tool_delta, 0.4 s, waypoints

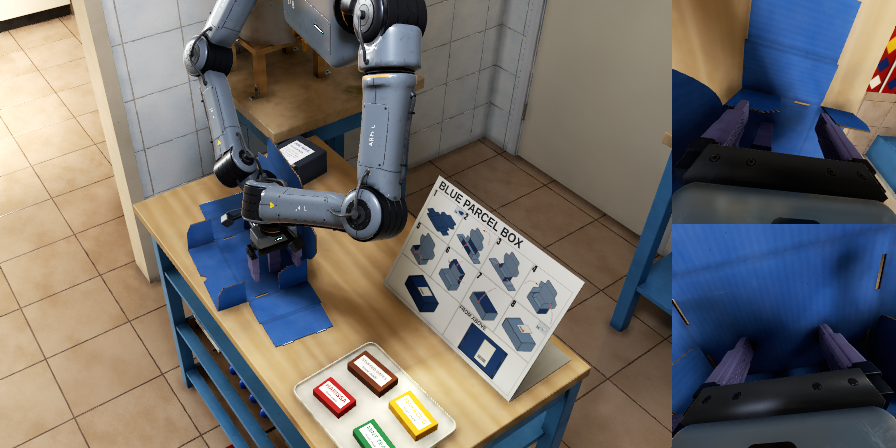R -176 1267 1355, 0 100 0, -43 0 90, 93. L -142 1197 1236, -1 100 1, -88 0 -48, 94. Base. Camera 1282, 0 65 76, 100 0 0

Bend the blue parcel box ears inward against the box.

R500501512498500500501 L501526474506495507500 B500500500
